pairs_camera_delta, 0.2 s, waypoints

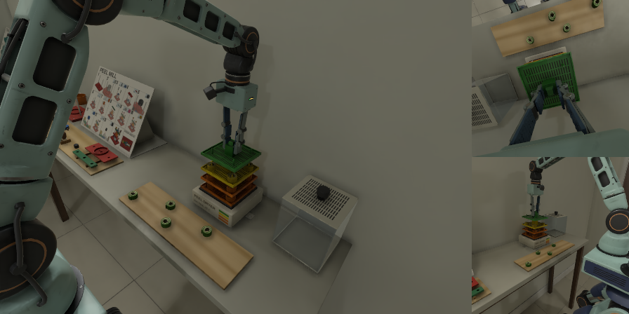R -10 -39 742, -7 83 55, -78 -39 49, 29. Base. Camera 1401, 8 -84 -54

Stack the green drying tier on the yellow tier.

position x=-1 y=+15 z=+9 rotation rx=+0.1 ry=+0.0 rz=+0.0 grip=-8 | base forward=+0 left=+0 turn_left=+0.0
